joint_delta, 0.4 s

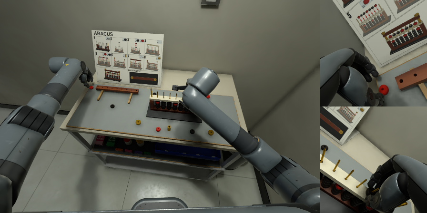R joints 21 32 -34 117 9 -90 54, 562 -149 141, 1 0 -100, 99 -15 1, 16, tips 16 30 124, 25 63 124, 6 62 125, -13 41 60. L joints 51 35 -27 38 48 -47 2, 763 404 62, 0 0 -100, -100 -2 0, 34, tips 16 -21 123, 26 -72 125, 6 -72 125, -13 -40 66. Torso joints 686. Camera 125 -2 633, 62 -2 -79, -3 -100 0

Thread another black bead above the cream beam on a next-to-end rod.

R495500497498496507501485t500506499i500498500m500496499r500500500 L500500500501500500500500t500500500i499501500r500500500
